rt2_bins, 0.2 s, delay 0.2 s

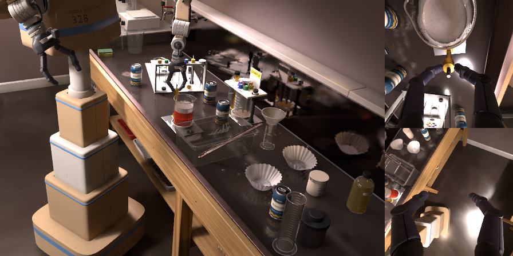R 415 -420 486, 54 17 -82, 3 -98 -18, 84, tips 0 -51 146, 0 50 146. L 360 294 170, 0 1 -100, -51 -86 0, 19, tips 0 18 146, 0 -18 146. Base. Camera 1450 -1269 1059, -46 73 -50, 82 56 7

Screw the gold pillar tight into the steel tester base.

0 128 128 128 128 128 128 84 128 128 128 128 128 128 128 128 128 128 128 128 198 128 132 128 128 125 128 128 128 128
